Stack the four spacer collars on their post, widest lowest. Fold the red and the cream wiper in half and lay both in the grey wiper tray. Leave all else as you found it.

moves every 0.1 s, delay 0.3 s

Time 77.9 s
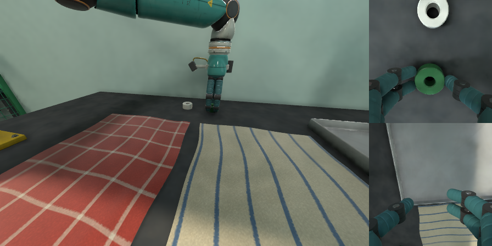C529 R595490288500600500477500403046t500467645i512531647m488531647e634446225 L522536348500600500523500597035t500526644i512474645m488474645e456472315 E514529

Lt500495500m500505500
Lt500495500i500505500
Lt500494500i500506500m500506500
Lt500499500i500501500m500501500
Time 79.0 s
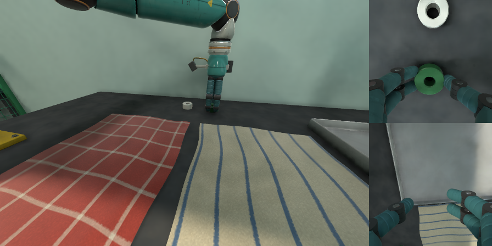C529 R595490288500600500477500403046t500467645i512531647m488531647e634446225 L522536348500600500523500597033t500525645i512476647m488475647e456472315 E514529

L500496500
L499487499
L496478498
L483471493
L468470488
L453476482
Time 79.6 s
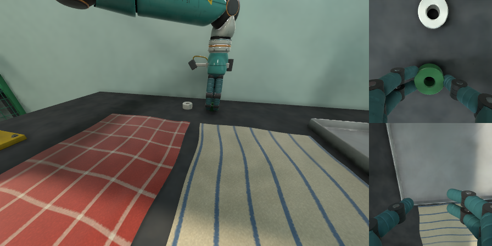C529 R595490288500600500477500403046t500467645i512531647m488531647e634446225 L522534348500600500523500597033t500525645i512476647m488475647e455471315 E514529

L443484477
L440488476
L439489476499500500500
L440489475
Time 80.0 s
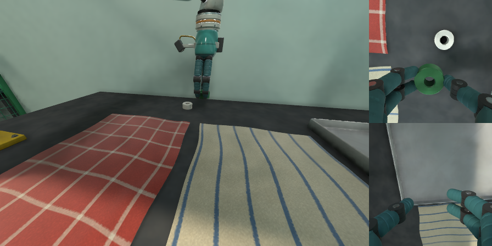C529 R595490288500600500477500403046t500467645i512531647m488531647e634446225 L512523344500600501523499597033t500525645i512476647m488475647e440465316 E514529

L440489475
L439489475
L439489476499500500500
L439489476
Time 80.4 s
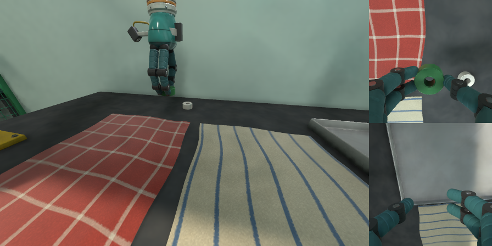C529 R595490288500600500477500403046t500467645i512531647m488531647e634446225 L484517332500600501523499597033t500525645i512476647m488475647e412461311 E514529

L440489476
L439489475
L440489475
L440489476
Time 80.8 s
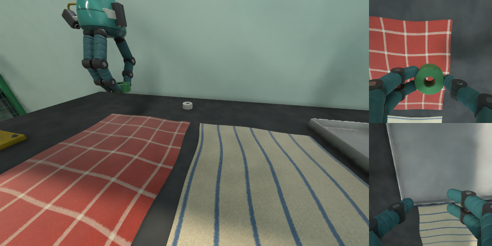C529 R595490288500600500477500403046t500467645i512531647m488531647e634446225 L458513321500600501523499597033t500525645i512476647m488475647e388455295 E514529

L440489476
L439491475e486470427
L440495476e493477431
L445498478
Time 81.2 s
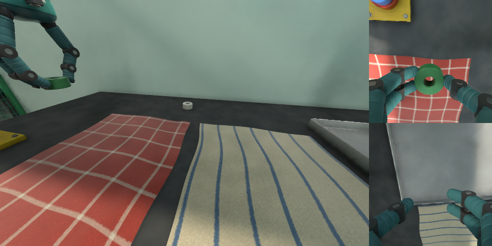C529 R595490288500600500477500403046t500467645i512531647m488531647e634446225 L433509310500600501523499597033t500525645i512476647m488475647e371443268 E514529

L452501481
L465501486
L477501490
L488500495
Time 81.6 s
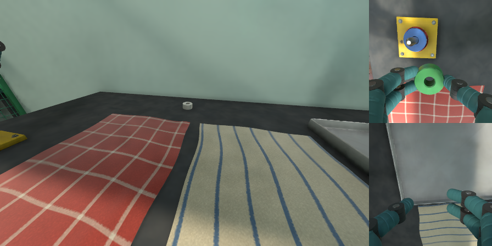C529 R595490288500600500477500403046t500467645i512531647m488531647e634446225 L410506301501600501523499597033t500525645i512476647m488475647e368432238 E514529

hold
hold
hold
L501507501
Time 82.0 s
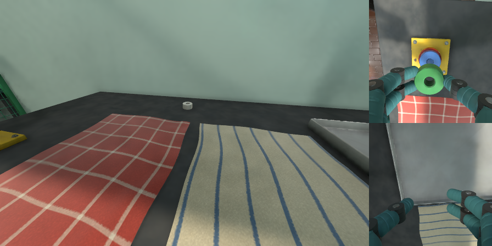C529 R595490288500600500477500403046t500467645i512531647m488531647e634446225 L397507295501600501523499597033t500525645i512476647m488475647e370429228 E514529

L501515501
L501518501
L500518500
L501523499e498505510
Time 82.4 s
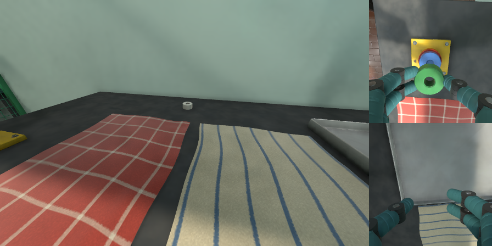C529 R595490288500600500477500403046t500467645i512531647m488531647e634446225 L397509295500600500523500597033t500525645i512476647m488475647e370429229 E514529

L501527500
L500523500500500500500
L500515499
L500506500
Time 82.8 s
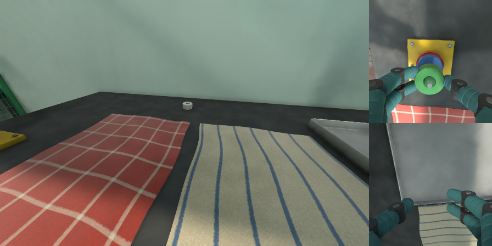C529 R595490288500600500477500403046t500467645i512531647m488531647e634446225 L397518295500600500523500597033t500525645i512476647m488475647e369429233 E514529

L501502500
hold
hold
L500501500t500492498i500507498m500507498
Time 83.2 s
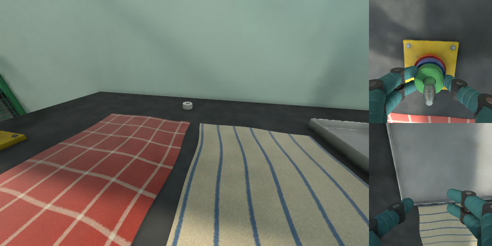C529 R595490288500600500477500403046t500467645i512531647m488531647e634446225 L397524295500600500523500597033t500525645i512476647m488475647e369430236 E514529

Lt500501500i500501500m500501500
Lt500502500i500499500m500499500
L500498500t500503500i500497500m500497500
L500488500t500503500i500496500m500496500
L500475500t500505500i500494500m500494500
L500459501m500496500
L504450503e500500485
L522461512i500499500
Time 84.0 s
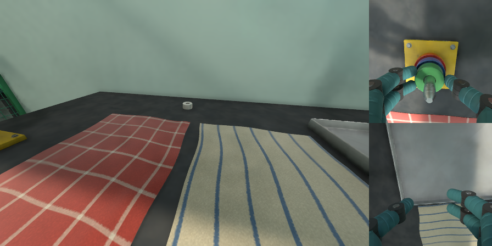C529 R595490288500600500477500403046t500467645i512531647m488531647e634446225 L397522295500600500523500597039t500528645i512473647m488472647e369430235 E514529

L541478522
L554497529
L559509532
L561515532
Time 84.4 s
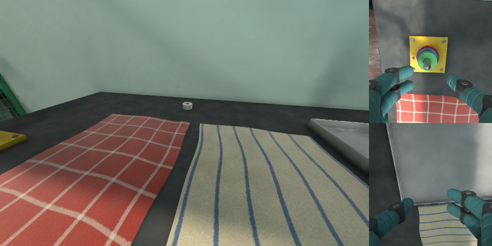C529 R595490288500600500477500403046t500467645i512531647m488531647e634446225 L399506296500600501523499597047t500532645i512468647m488468647e369430232 E514529

L561515532
L561514531
L561514532e537533567
L560514531e542527558
